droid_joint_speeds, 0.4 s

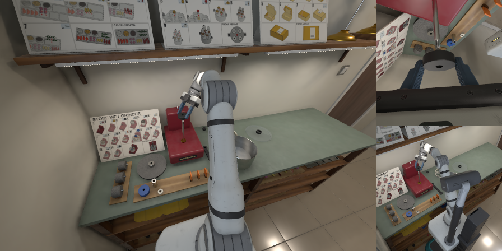R joints 12 38 69 29 101 47, 616 -13 310, -32 56 -77, -87 -49 1, 54. Torso joints 548. Base. Camera 7 127 731, 75 -21 -63, -27 -96 0

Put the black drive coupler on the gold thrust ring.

[0.00, 0.03, -0.01, 0.01, -0.02, 0.01, 0.60, 0.000, 0.000, 0.000, 0.000]
